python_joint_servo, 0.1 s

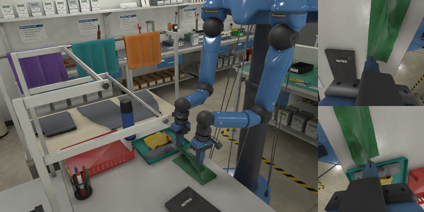R joints -29 9 95 -3 -99 -62, 461 -15 103, 9 0 -100, 100 1 9, 2. L joints -9 2 104 -1 -100 -80, 465 157 104, 10 0 -99, -99 -1 -10, 2. Torso joints 732. Base. Camera 1033 823 834, -43 -78 -45, -86 50 -5
right.servo_j([-0.508, 0.161, 1.656, -0.045, -1.733, -1.083])
right.gripper.move(0.002)
left.servo_j([-0.160, 0.037, 1.810, -0.014, -1.746, -1.404])
left.gripper.move(0.002)
torso.move(0.732)
base.move(0.000, 0.000, 0.000)

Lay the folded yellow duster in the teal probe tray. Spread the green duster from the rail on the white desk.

right.servo_j([-0.528, 0.124, 1.729, -0.064, -1.748, -1.068])
right.gripper.move(0.000)
left.servo_j([-0.167, -0.001, 1.880, -0.024, -1.758, -1.399])
left.gripper.move(0.000)
